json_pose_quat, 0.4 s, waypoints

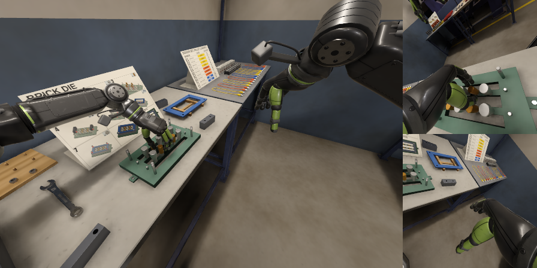R 457 -182 230, 0 0 -100, 100 0 0, 96, tips 15 -12 123, 21 106 124, 4 106 125, -13 107 122, -28 104 102. L 504 159 67, -2 -5 -100, 8 100 -5, 29, tips 15 -24 124, 23 -69 126, 7 -69 125, -10 -41 63, -22 -39 57. Base. Camera 109 0 441, 78 0 -62, 0 -100 0
{"right": {"position": [0.457, -0.182, 0.230], "rotation": [0.002, -0.708, -0.707, 0.001], "gripper": 0.096, "thumb": [0.015, -0.012, 0.123], "index": [0.021, 0.106, 0.124], "middle": [0.004, 0.106, 0.125], "ring": [-0.013, 0.107, 0.122], "little": [-0.028, 0.104, 0.102]}, "left": {"position": [0.504, 0.159, 0.067], "rotation": [0.009, -0.042, -0.999, 0.027], "gripper": 0.029, "thumb": [0.015, -0.024, 0.124], "index": [0.023, -0.069, 0.126], "middle": [0.007, -0.069, 0.125], "ring": [-0.010, -0.041, 0.063], "little": [-0.022, -0.039, 0.057]}, "base": [0.000, 0.000, 0.000]}

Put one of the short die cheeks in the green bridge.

{"right": {"rotation": [0.001, -0.708, -0.707, 0.001]}, "left": {"position": [0.504, 0.159, 0.083], "thumb": [0.015, -0.024, 0.125], "ring": [-0.010, -0.040, 0.066], "little": [-0.022, -0.039, 0.059]}}
